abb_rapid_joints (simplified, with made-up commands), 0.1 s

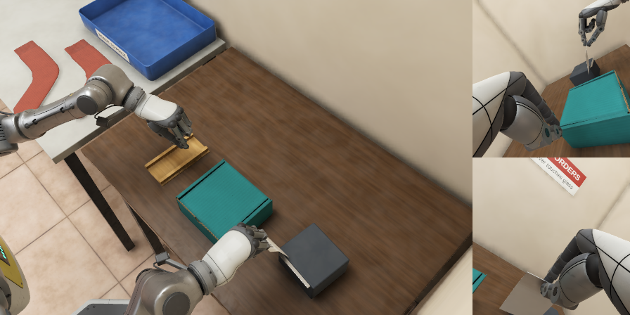R joints -17 12 -20 130 -34 -40 39, 504 -255 177, 66 -6 -75, 74 -7 67, 0, tips 17 42 133, 18 54 134, 7 48 69, -11 46 61. L joints 17 31 -26 120 59 -58 -20, 557 72 152, 18 -38 -91, -39 82 -42, 0, tips 17 -42 134, 18 -55 135, 7 -47 74, -11 -45 66. Torso joints 813. Base. Camera 255 -545 1022, 34 46 -82, 73 -68 -7
T_ROB_R: MoveAbsJ [-17.4,11.9,-19.9,130.3,-34.2,-39.7,38.8], v10, fine, tool0;
T_ROB_R: g_MoveTo 0.0;
T_ROB_R: Set_thumb [17.2,41.7,133.0];
T_ROB_R: Set_index [18.5,53.6,134.4];
T_ROB_R: Set_middle [6.7,48.3,68.9];
T_ROB_R: Set_ring [-10.8,46.3,61.2];
T_ROB_L: MoveAbsJ [17.0,30.7,-26.0,120.5,59.1,-57.5,-19.9], v10, fine, tool0;
T_ROB_L: g_MoveTo 0.0;
T_ROB_L: Set_thumb [17.1,-41.6,133.6];
T_ROB_L: Set_index [18.4,-54.7,135.5];
T_ROB_L: Set_middle [6.7,-47.0,74.0];
T_ROB_L: Set_ring [-10.7,-44.6,65.7];
Set_torso [813.1];
Set_base [0.0,0.0,0.0];

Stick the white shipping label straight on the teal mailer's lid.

T_ROB_R: MoveAbsJ [-13.0,12.4,-28.0,128.1,-42.3,-45.2,46.2], v400, fine, tool0;
T_ROB_R: Set_thumb [17.2,52.1,129.0];
T_ROB_R: Set_index [19.7,44.4,130.5];
T_ROB_R: Set_middle [6.6,48.3,68.9];
T_ROB_R: Set_ring [-10.8,46.3,61.1];
T_ROB_L: MoveAbsJ [17.0,30.7,-26.0,120.5,59.1,-57.5,-19.8], v10, fine, tool0;
T_ROB_L: g_MoveTo 0.1;
T_ROB_L: Set_thumb [18.1,-45.1,132.5];
T_ROB_L: Set_index [18.8,-51.8,134.6];
T_ROB_L: Set_middle [6.7,-47.0,74.7];
T_ROB_L: Set_ring [-10.7,-44.6,65.6];
Set_base [-0.1,0.0,0.0];
